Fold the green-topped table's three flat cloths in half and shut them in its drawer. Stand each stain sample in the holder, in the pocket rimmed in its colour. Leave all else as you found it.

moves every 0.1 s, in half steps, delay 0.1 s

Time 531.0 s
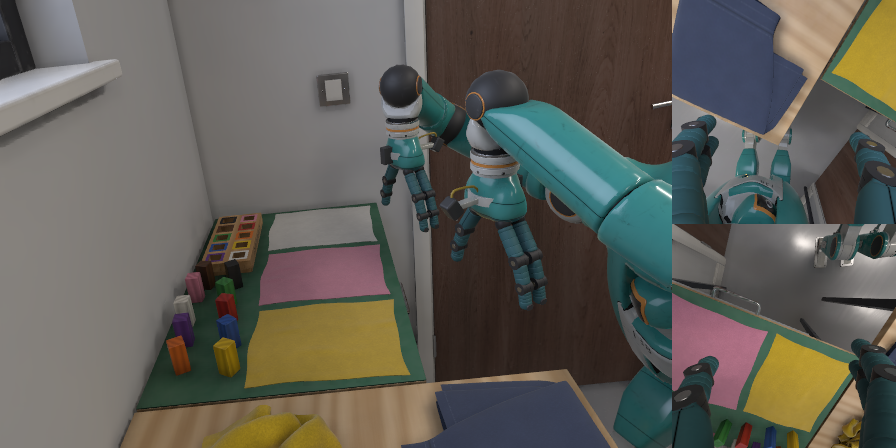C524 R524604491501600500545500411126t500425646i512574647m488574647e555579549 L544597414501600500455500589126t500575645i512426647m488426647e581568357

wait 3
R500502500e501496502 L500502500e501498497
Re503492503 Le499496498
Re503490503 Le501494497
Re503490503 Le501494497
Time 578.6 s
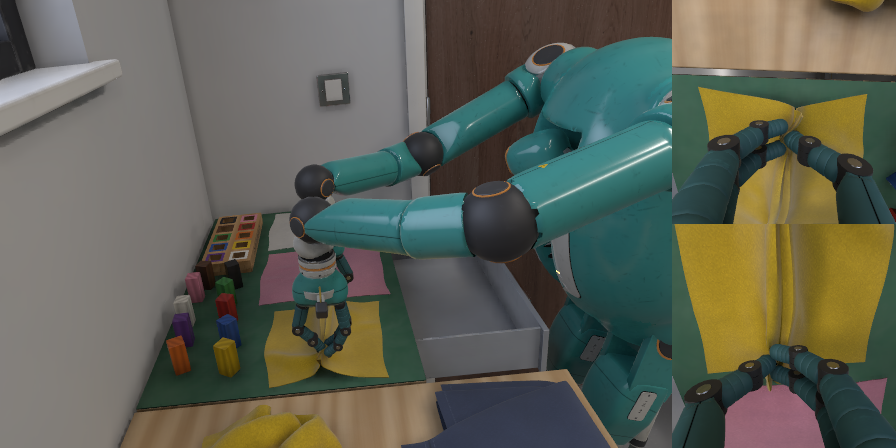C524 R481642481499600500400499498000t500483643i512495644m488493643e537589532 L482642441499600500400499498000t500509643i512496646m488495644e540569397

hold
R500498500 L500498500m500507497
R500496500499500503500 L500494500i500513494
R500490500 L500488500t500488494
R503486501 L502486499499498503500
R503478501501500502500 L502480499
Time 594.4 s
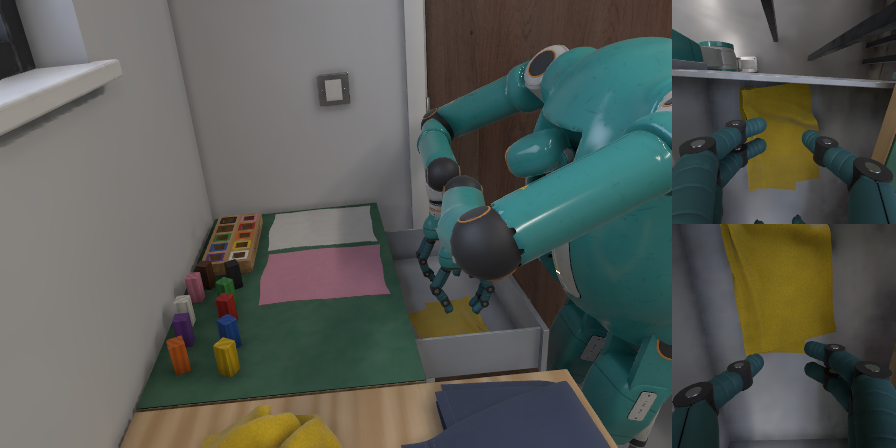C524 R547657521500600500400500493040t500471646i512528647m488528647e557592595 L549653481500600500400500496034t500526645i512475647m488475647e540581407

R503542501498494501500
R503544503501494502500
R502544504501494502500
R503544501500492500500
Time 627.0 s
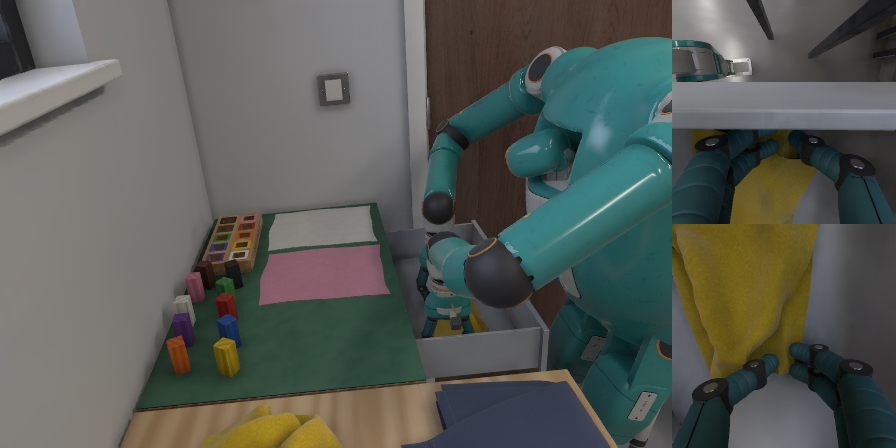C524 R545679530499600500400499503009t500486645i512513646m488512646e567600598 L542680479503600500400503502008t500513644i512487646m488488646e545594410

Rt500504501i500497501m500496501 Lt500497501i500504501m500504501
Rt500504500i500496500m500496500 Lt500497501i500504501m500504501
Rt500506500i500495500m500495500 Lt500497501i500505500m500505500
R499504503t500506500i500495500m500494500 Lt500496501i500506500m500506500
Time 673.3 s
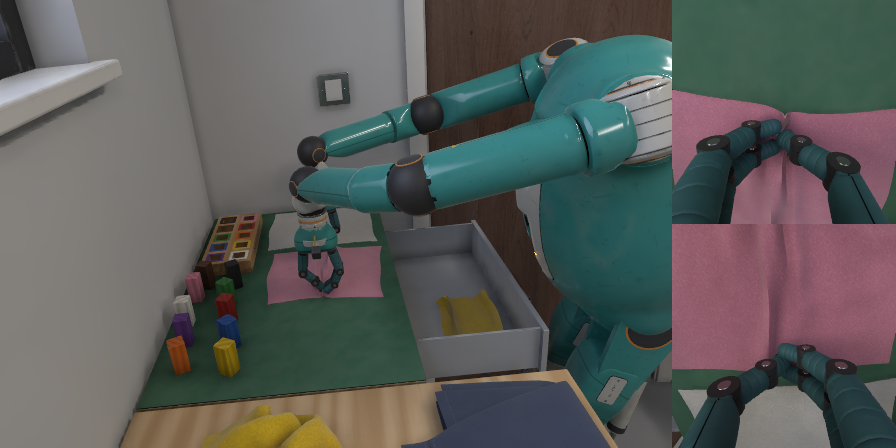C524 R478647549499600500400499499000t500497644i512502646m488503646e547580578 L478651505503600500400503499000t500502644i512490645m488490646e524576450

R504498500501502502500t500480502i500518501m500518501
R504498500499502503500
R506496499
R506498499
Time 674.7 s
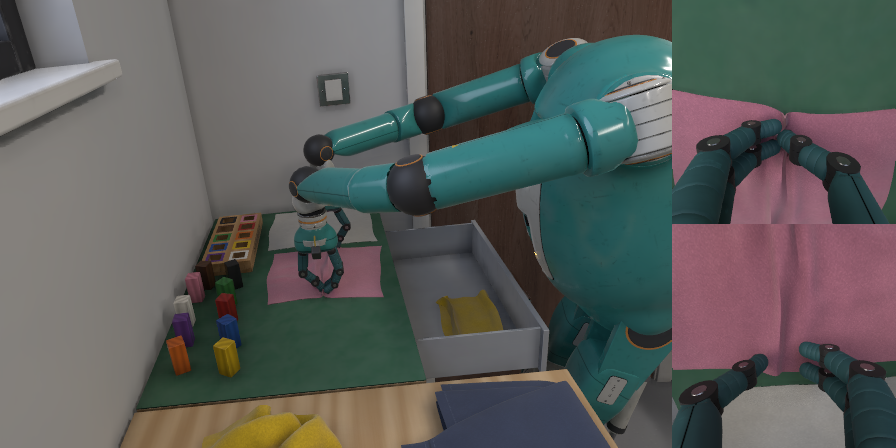C524 R481646549498600500400498500030t500476646i512523647m488523647e548581582 L478651505503600500400503499000t500502644i512490645m488490646e524576450

R500510500
R500512500
R500510500501500502500
R499508498
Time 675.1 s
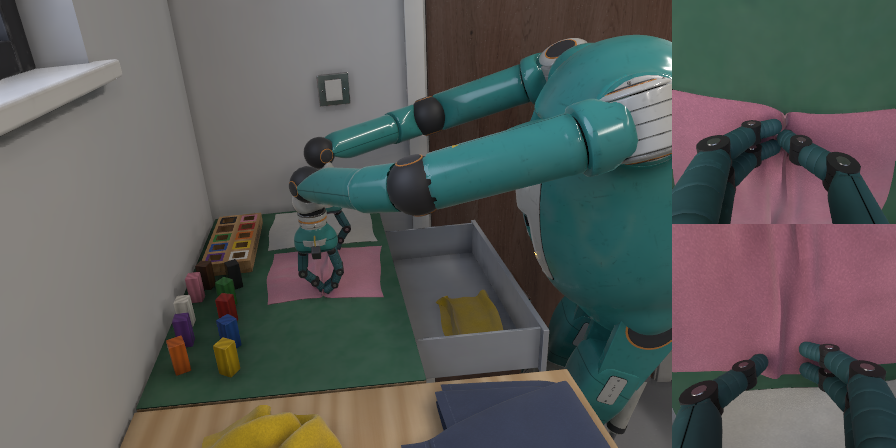C524 R481648549498600500400498500030t500476646i512523647m488523647e549582582 L478651505503600500400503499000t500502644i512490645m488490646e524576450

hold
hold
hold
R500502500
R500504500
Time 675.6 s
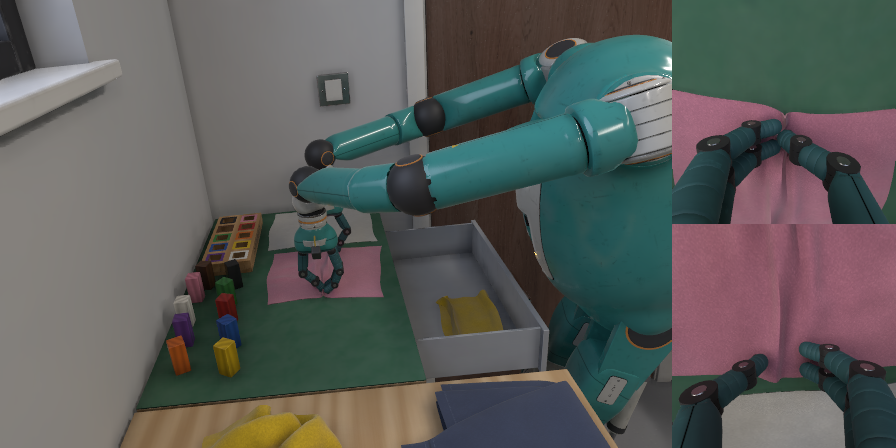C524 R481649549497600500400497500030t500476646i512523647m488523647e549582582 L478651505503600500400503499000t500502644i512490645m488490646e524576450

R500506500
R500506500
R500508500
hold
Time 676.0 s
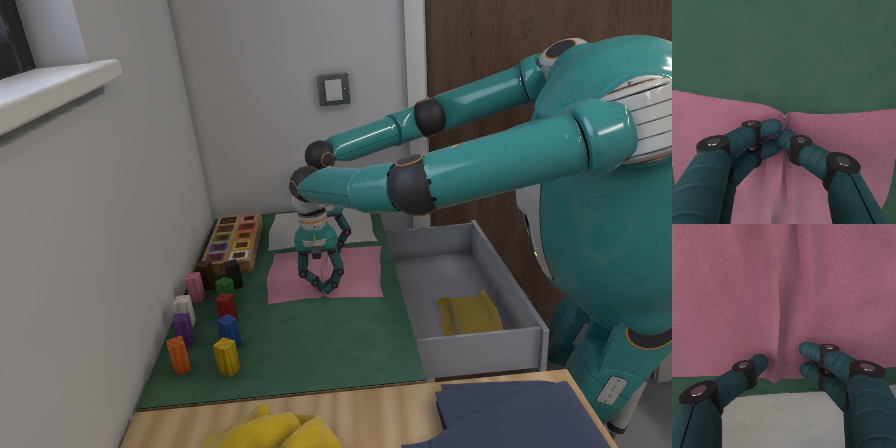C524 R481650549497600500400497500030t500476646i512523647m488523647e549582582 L478650505503600500400503499000t500502644i512490645m488490646e524576450

hold
hold
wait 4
R500506500500502500500
hold
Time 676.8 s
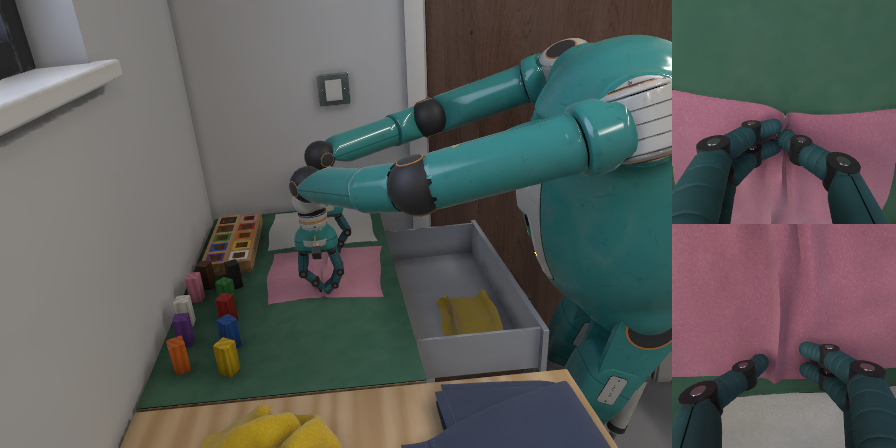C524 R481650549498600500400498500030t500476645i512523647m488523647e549582581 L479651505503600500400503499000t500502644i512490645m488490646e524576450

R498506501500500500500
hold
R500506500500500500500
hold
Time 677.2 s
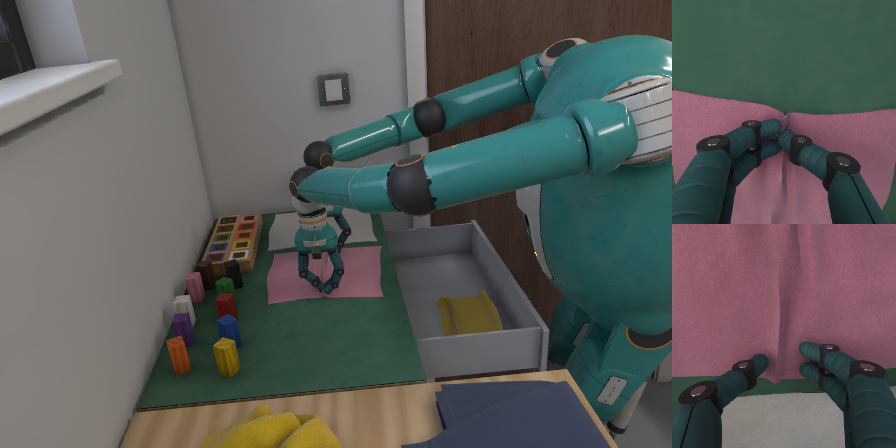C524 R481650549499600500400499500029t500476645i512523647m488523647e548582581 L478651505503600500400503499000t500502644i512490645m488490646e524576450

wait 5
R498508501499500498500
Rt500499501
hold
R500506500500500500500
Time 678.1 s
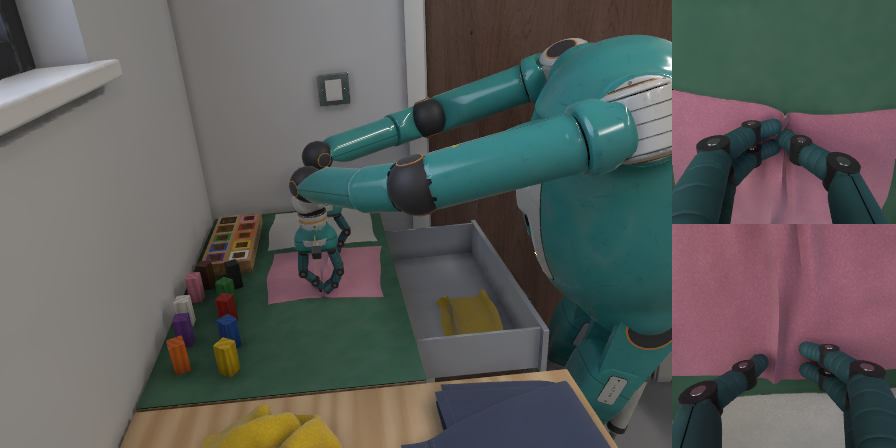C524 R481650549500600500400500500029t500476646i512523646m488523647e548582579 L478651505503600500400503499000t500502644i512490645m488490646e524576450

hold
R500508500
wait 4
R500508500499500498500
R500508500500500496500m500501500
Rt500499500
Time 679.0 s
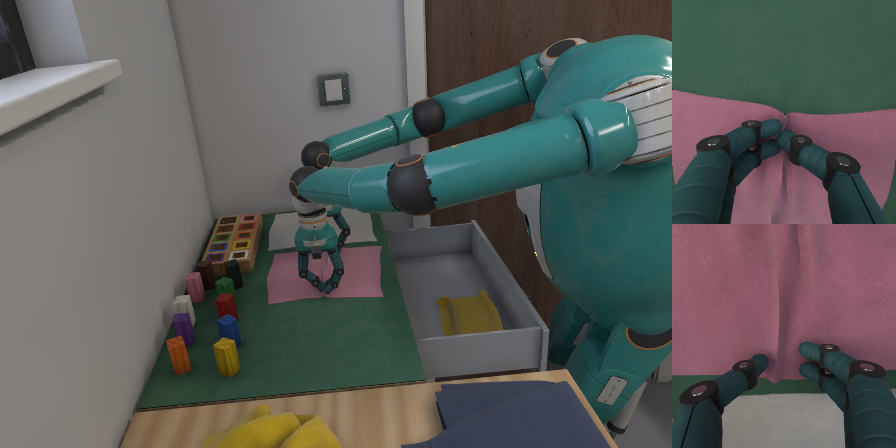C524 R480650549501600500400501500029t500476646i512522646m488523646e548582579 L478650505503600500400503499000t500502644i512490645m488490646e524576450

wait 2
R503510501i500501501
Ri500502501
Rm500502501
hold
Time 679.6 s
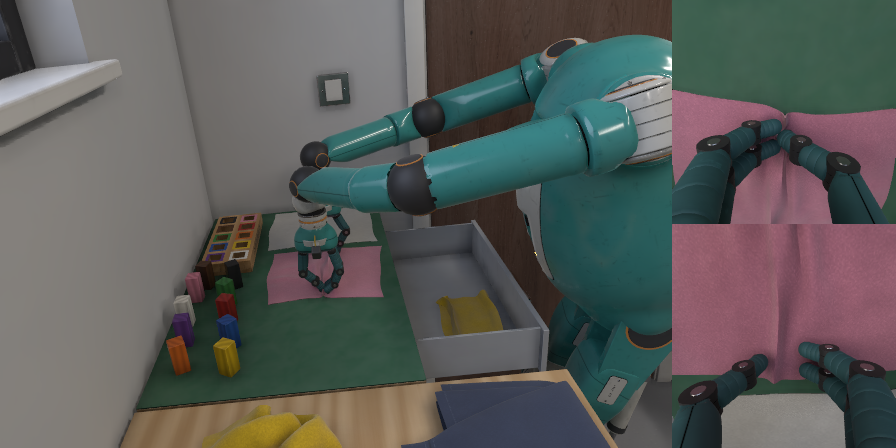C524 R480650549502600500400502500030t500476646i512522646m488523646e547582578 L478650505503600500400503499000t500502644i512490645m488490646e524576450

hold
Rt500505500i500496501m500496501
hold
Rt500505500i500495500m500495500
R503510501t500505500i500494500m500494500
R504510500499500498500t500505500i500494500m500494500
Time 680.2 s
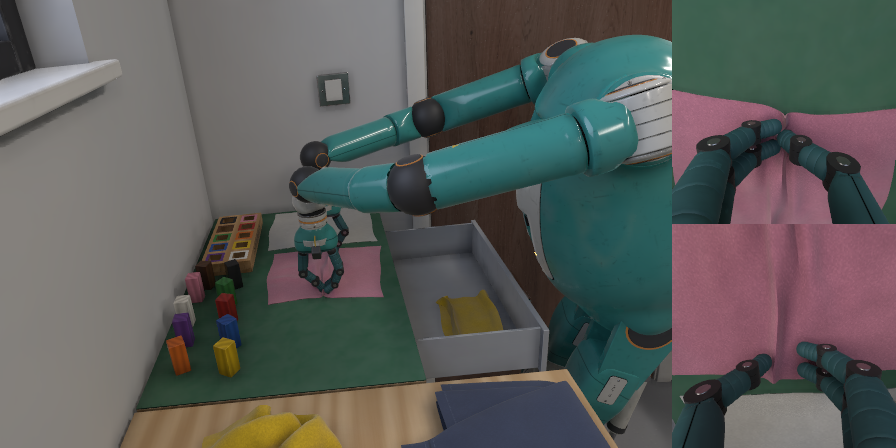C524 R480650549501600500400501500023t500480646i512520647m488520647e547581578 L478651505503600500400503499000t500502644i512490645m488490646e524576450

Rt500505500m500494500
Rt500505500i500498499m500498499
R507510501499502498500t500505500
Rt500505500
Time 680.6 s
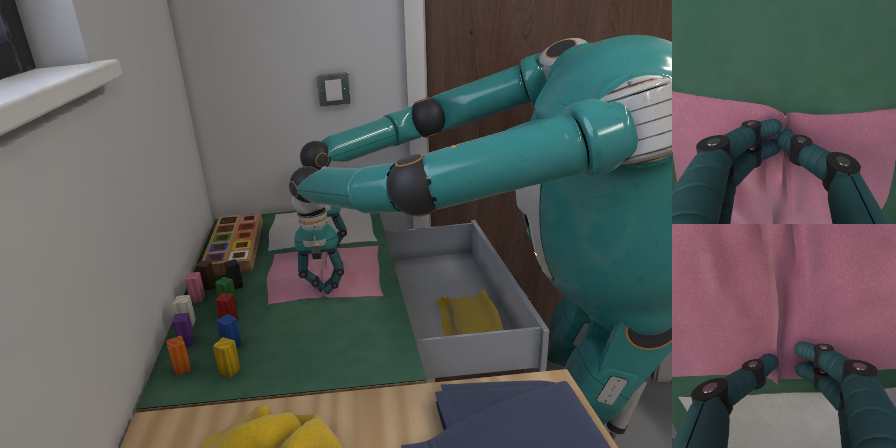C524 R480650549500600500400500500016t500485646i512518647m488519647e547582578 L478651505503600500400503499000t500502644i512490645m488490646e524576450

Rt500506500m500498500
Rt500506500m500499500
R502510499500500500500t500504499i500498500m500496499
R500510500t500510495i500492498m500490497
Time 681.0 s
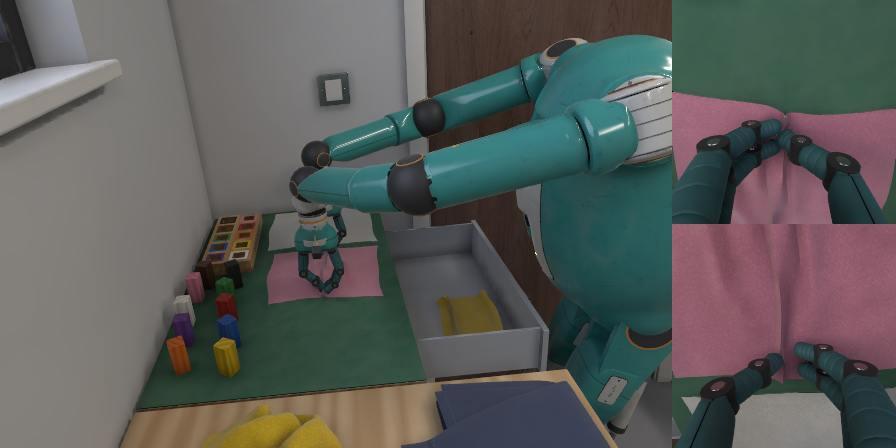C524 R481650549501600500400501501011t500490646i512517646m488521647e548582579 L479650505503600500400503499000t500502644i512490645m488490646e524576450

Rt500515492i500487496m500485495
Rt500515491i500488495m500486495
Rt500510495i500491497
Rm500492497
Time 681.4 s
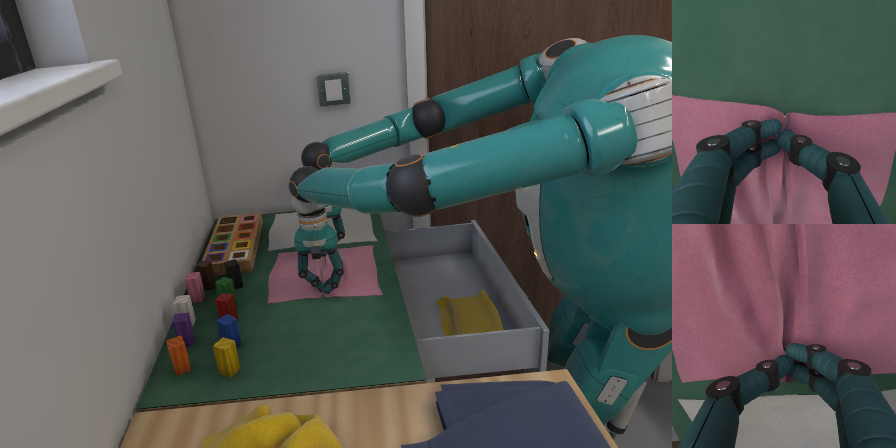C524 R480651549500600500400500500000t500500641i512510644m488512644e548582579 L478650505503600500400503499000t500502644i512490645m488490646e524576450

R503508501
Rm500492498
Ri500491497
Rt500508496
Rm500491497
hold
R503504501 L500498500
R501498502501498497500t500509496 L500490500
R500486500i500491496 L503478501501498502500
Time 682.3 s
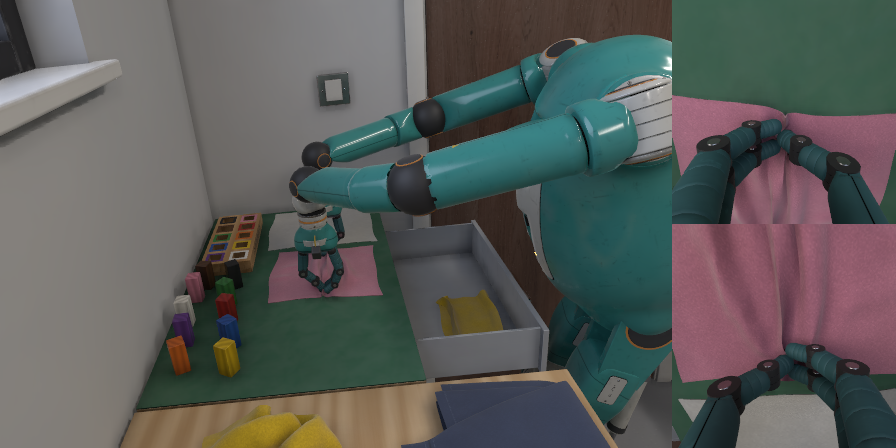C524 R480650549500600500400500500000t500501642i512510645m488511645e548582579 L478650505503600500400503499000t500502644i512490645m488490646e524576450

R498470501500496500500t500509495i500491496m500491497 L504466500501496502500
R496458502500496500500t500508496i500492497m500492497 L508460499501496502500
R494456501500496500500 L508456499501496502500
R494456501500494500500 L509456501500496500500
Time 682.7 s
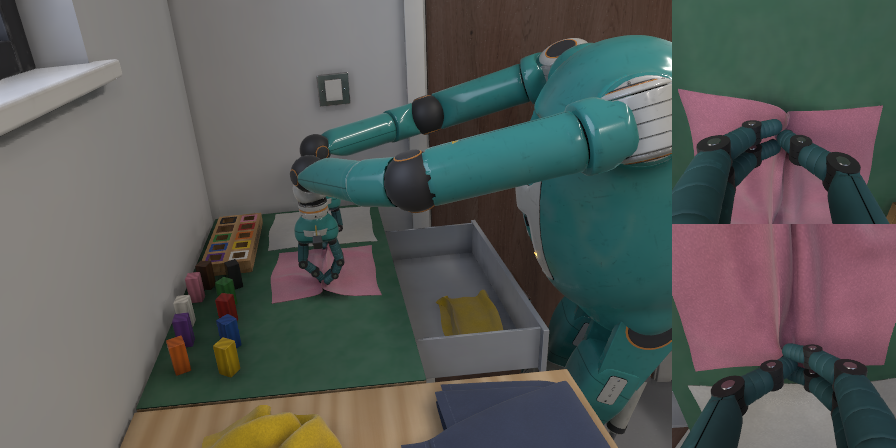C524 R480646549500600500400500498000t500504641i512507644m488507644e547579580 L479645505502600500400502498000t500502644i512490644m488490646e522572446

R494456502500492500500t500507496m500493497 L508456503498494501500
R495456504499492498500i500492497 L510458504498492501500
R494456502499490498500 L512458503500490500500
R494458502500488500500 L515458505500488500500
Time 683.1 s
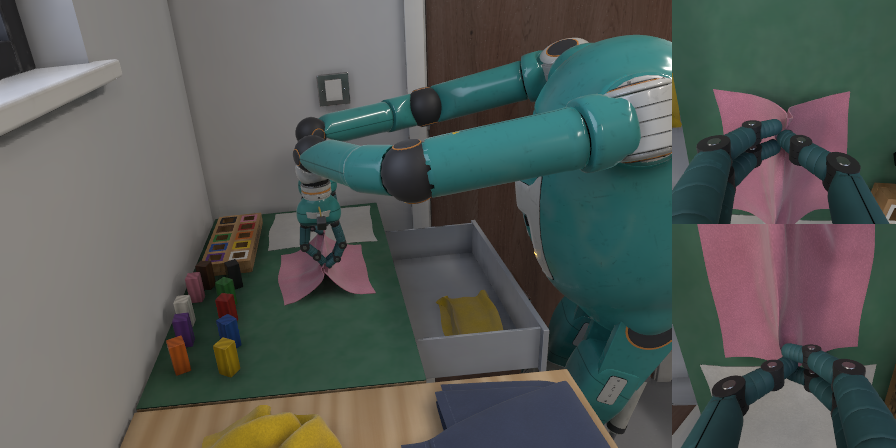C524 R479636549500600500400500493000t500504641i512506644m488507644e546575581 L481635506500600500400500494000t500502644i512490644m488490646e521567444

R493458505500486500500m500492497 L517460508500486500500
R494460507500486500500t500507496 L517458510500486500500
R493460505500486500500 L517458510502484499500
R495468504500488500500 L514468507499488498500
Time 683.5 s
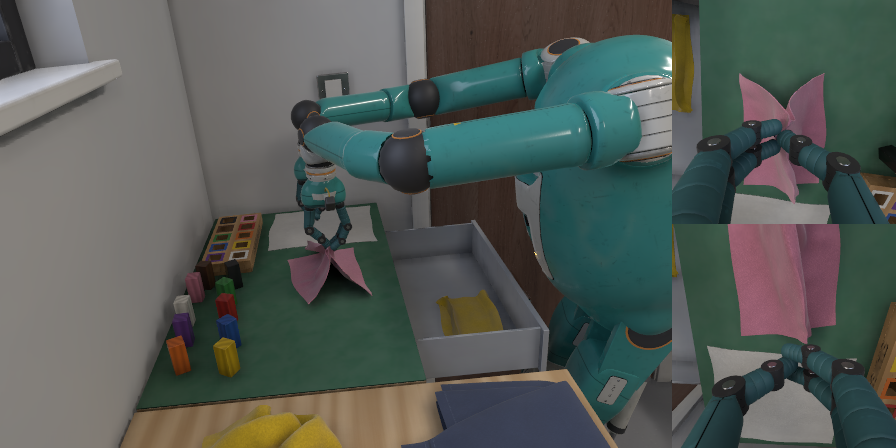C524 R477626551500600500401500483000t500504641i512505644m488507644e545570581 L484625507500600500401499483000t500502644i512490644m488490646e521563442

Rt500506496 L506486504499494498500
R498498501
L500502500
hold
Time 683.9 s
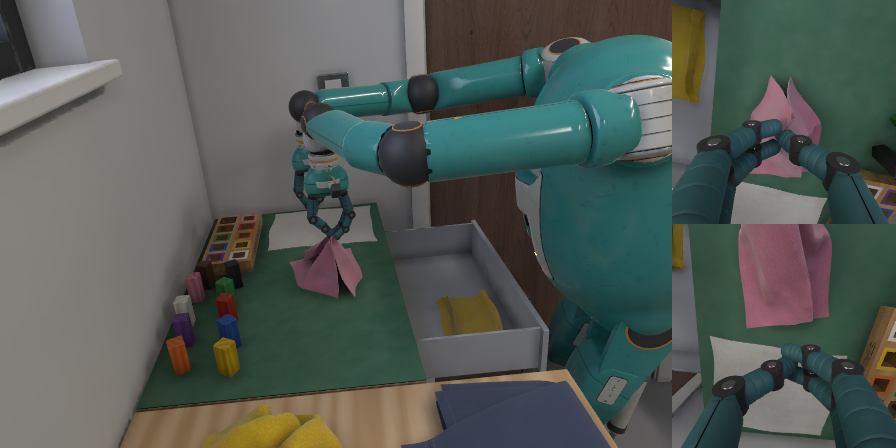C524 R476622551500600500402500478000t500504641i512505644m488507644e545567581 L486621508500600500403500477000t500502644i512490644m488490646e521560442

R500500500 L500500500
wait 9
Rt500501500i500498499m500498499
Rt500476509i500517506m500517506
Rt500434508i500562504m500551506
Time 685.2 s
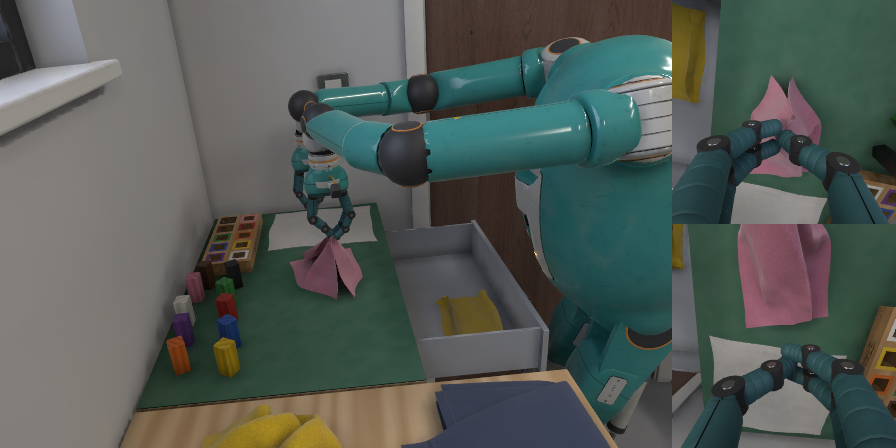C524 R476621551500600500402500478000t500504641i512505644m488507644e545567581 L486621508500600500403500478000t500502644i512490644m488490646e521560443

Rt500408493i500585491m500583491
Rt500424480i500571481m500577478
Rt500456479i500540481m500544481
Rt500479485i500521486m500520486
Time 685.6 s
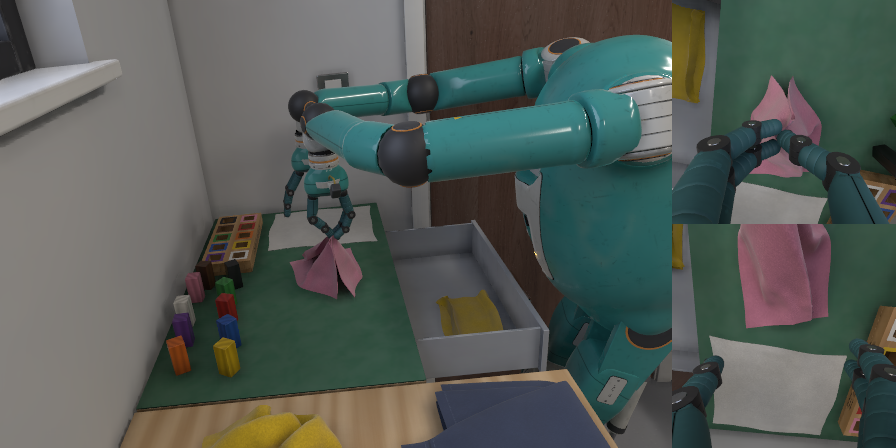C524 R476621551500600500402500478126t500419641i512582643m488581643e545567581 L486621508500600500403500478000t500502644i512490644m488490646e521561443

Rt500490491m500508493
Rt500498497
Rt500498497
Rt500499499
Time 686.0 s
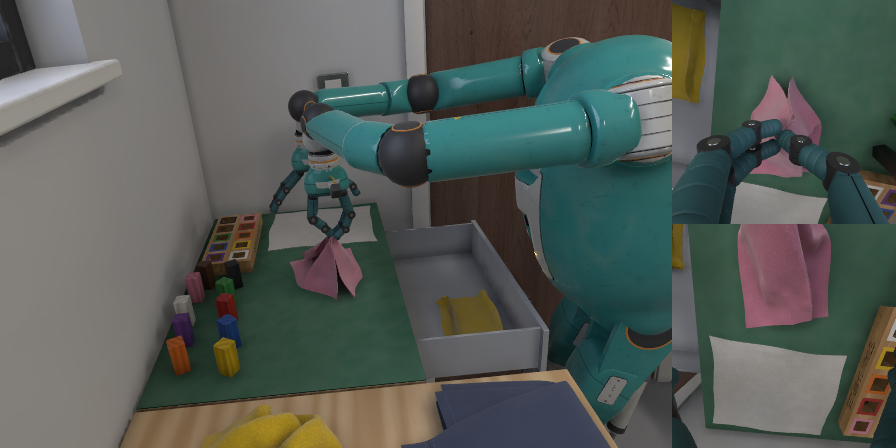C524 R476621551500600500402500478126t500399627i512602629m488601630e545567581 L486621508500600500403500478000t500502644i512490644m488490646e521561443

Ri500500499
Rt500502502i500497501m500497502
R499502498t500511510i500488507m500488508
R499506498500498500500t500512510i500487508m500487508 L500502500
R500510496t500513510i500487508m500488507 L500504500500498500500
